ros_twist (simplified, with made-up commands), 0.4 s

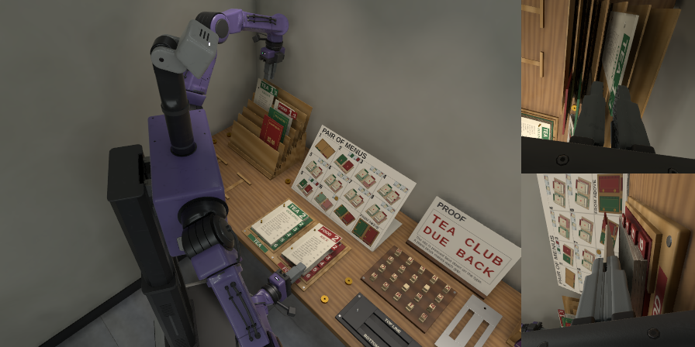R 361 -158 48, 89 46 0, 8 -15 -99, 2. L 438 570 348, -14 -6 -99, 87 46 -15, 13. Base. Camera 67 -757 1177, 17 68 -72, 97 -24 0

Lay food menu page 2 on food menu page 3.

right_twist: {linear: {x: 0.000, y: 0.001, z: 0.000}, angular: {x: 0.00, y: 0.00, z: 0.00}}
right_gripper: {position: 0.000}
left_twist: {linear: {x: -0.005, y: 0.018, z: -0.022}, angular: {x: 0.00, y: -0.03, z: 0.00}}
left_gripper: {position: 0.013}
cmd_vel: {linear: {x: 0.000, y: 0.000}, angular: {z: 0.000}}
